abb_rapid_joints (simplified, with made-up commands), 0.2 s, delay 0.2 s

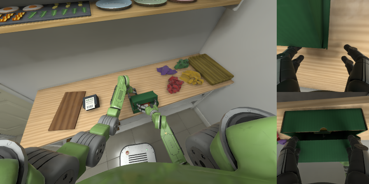R joints -14 -41 18 120 162 51 83, 442 -125 972, 79 13 -60, -16 99 1, 126, tips 18 -74 147, 18 74 147, -18 76 146, -18 -74 146. L joints -19 25 6 70 147 112 81, 586 12 916, 14 -11 -98, -14 98 -13, 110, tips 18 63 147, 18 -62 147, -18 -63 147, -18 63 147. Torso joints 830. Base. Camera 104 -10 1665, 56 -7 -83, -13 -99 0
T_ROB_R: MoveAbsJ [-13.6,-40.8,18.1,120.0,161.9,51.2,82.6], v10, fine, tool0;
T_ROB_R: g_MoveTo 126.1;
T_ROB_R: Set_thumb [18.0,-74.1,147.4];
T_ROB_R: Set_index [18.4,73.6,146.9];
T_ROB_R: Set_middle [-18.4,76.0,145.9];
T_ROB_R: Set_ring [-18.4,-74.4,146.4];
T_ROB_L: MoveAbsJ [-18.6,25.2,6.2,70.0,146.7,112.1,80.8], v10, fine, tool0;
T_ROB_L: g_MoveTo 109.5;
T_ROB_L: Set_thumb [18.3,63.1,146.6];
T_ROB_L: Set_index [18.4,-62.4,146.5];
T_ROB_L: Set_middle [-18.4,-62.7,146.5];
T_ROB_L: Set_ring [-18.4,62.9,146.7];
Set_torso [830.0];
Set_base [0.0,0.0,0.0];

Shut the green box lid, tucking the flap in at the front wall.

T_ROB_R: MoveAbsJ [-13.8,-38.9,18.8,118.5,160.6,53.2,82.7], v40, fine, tool0;
T_ROB_R: Set_thumb [18.4,-73.4,146.9];
T_ROB_R: Set_index [18.4,73.4,147.0];
T_ROB_R: Set_middle [-18.4,70.8,148.0];
T_ROB_R: Set_ring [-18.4,-72.4,147.3];
T_ROB_L: MoveAbsJ [-18.3,26.8,5.5,68.1,147.5,110.9,80.5], v40, fine, tool0;
T_ROB_L: g_MoveTo 112.3;
T_ROB_L: Set_thumb [18.3,63.2,146.5];
T_ROB_L: Set_index [18.4,-65.5,146.5];
T_ROB_L: Set_middle [-18.4,-62.9,146.5];
T_ROB_L: Set_ring [-18.4,63.2,146.7];
Set_base [-0.1,0.0,0.0];
